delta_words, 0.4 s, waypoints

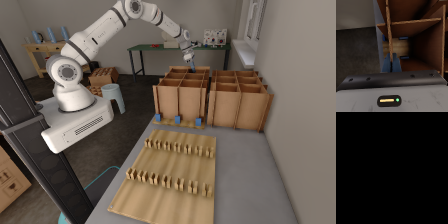R 160 318 1058, 33 94 -9, -27 0 -96, 3. Base. Camera 502, -3 52 86, 100 6 0

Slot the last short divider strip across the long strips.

R down 13 tipaway 0 close 3 B500500500
